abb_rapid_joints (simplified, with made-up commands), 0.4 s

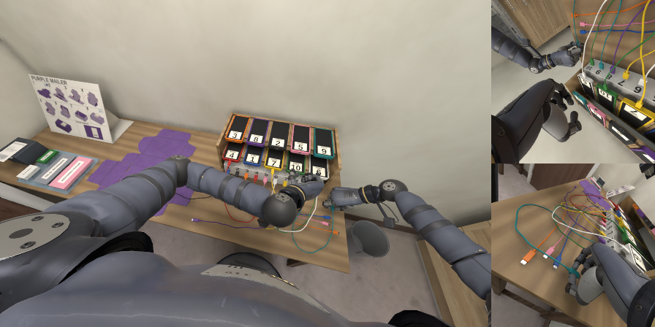R joints 27 52 -48 82 101 -66 -89, 439 -273 17, 0 7 -100, -6 100 7, 2, tips 18 34 106, 18 57 108, 6 45 64, -10 42 57, -22 42 52. L joints 51 12 -90 121 -7 -83 -29, 440 -92 226, 96 12 -27, 0 91 42, 5, tips 18 -32 106, 18 -62 108, 6 -43 74, -10 -40 66, -22 -39 60. Torso joints 789. Base. Head 14 55. Camera 120 17 690, 56 14 -82, 24 -97 0
T_ROB_R: MoveAbsJ [27.2,52.4,-48.1,81.9,101.1,-65.6,-88.5], v10, fine, tool0;
T_ROB_R: g_MoveTo 1.7;
T_ROB_R: Set_thumb [17.9,34.2,105.9];
T_ROB_R: Set_index [18.4,57.3,107.7];
T_ROB_R: Set_middle [6.1,44.6,64.2];
T_ROB_R: Set_ring [-10.3,41.7,57.4];
T_ROB_R: Set_little [-21.8,41.5,51.9];
T_ROB_L: MoveAbsJ [50.6,11.7,-90.0,121.1,-7.3,-82.5,-29.4], v10, fine, tool0;
T_ROB_L: g_MoveTo 5.4;
T_ROB_L: Set_thumb [17.6,-32.2,106.3];
T_ROB_L: Set_index [18.2,-61.9,107.7];
T_ROB_L: Set_middle [6.1,-43.3,74.4];
T_ROB_L: Set_ring [-9.9,-39.9,66.3];
T_ROB_L: Set_little [-21.6,-38.9,59.8];
Set_torso [789.4];
Set_base [0.0,0.0,0.0];
Set_head [13.8,55.0];

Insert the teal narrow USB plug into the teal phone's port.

T_ROB_R: MoveAbsJ [27.3,53.9,-47.6,84.5,101.4,-66.0,-86.8], v30, fine, tool0;
T_ROB_R: g_MoveTo 0.1;
T_ROB_R: Set_thumb [18.4,44.7,99.9];
T_ROB_R: Set_index [20.4,46.3,101.2];
T_ROB_R: Set_middle [6.1,44.6,65.2];
T_ROB_R: Set_ring [-10.3,41.7,58.4];
T_ROB_R: Set_little [-20.8,40.5,52.9];
T_ROB_L: MoveAbsJ [50.6,11.7,-90.0,121.1,-7.3,-82.6,-29.3], v10, fine, tool0;
T_ROB_L: g_MoveTo 5.8;
T_ROB_L: Set_thumb [18.1,-31.7,106.6];
T_ROB_L: Set_index [18.0,-62.0,107.8];
T_ROB_L: Set_middle [6.0,-43.3,74.5];
T_ROB_L: Set_ring [-9.9,-39.9,66.4];
T_ROB_L: Set_little [-20.9,-39.0,59.1];
Set_head [13.9,55.0];
